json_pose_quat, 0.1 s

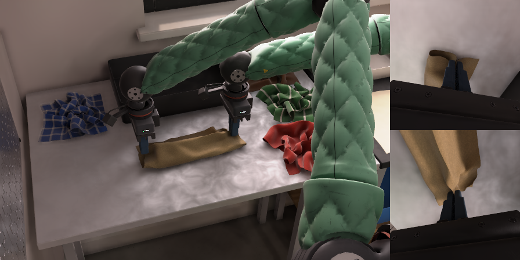R 671 319 33, -2 0 -100, 98 20 -2, 2. L 620 569 34, -2 0 -100, 98 20 -2, 3. Camera -356 519 943, 75 -7 -66, -9 -100 0
{"right": {"position": [0.671, 0.319, 0.033], "rotation": [0.006, -0.631, -0.776, 0.008], "gripper": 0.002}, "left": {"position": [0.620, 0.569, 0.034], "rotation": [0.005, -0.631, -0.776, 0.006], "gripper": 0.003}}

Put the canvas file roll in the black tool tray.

{"right": {"position": [0.668, 0.319, 0.040], "rotation": [0.005, -0.631, -0.776, 0.003], "gripper": 0.000}, "left": {"position": [0.618, 0.568, 0.041], "rotation": [0.004, -0.631, -0.776, 0.001]}}
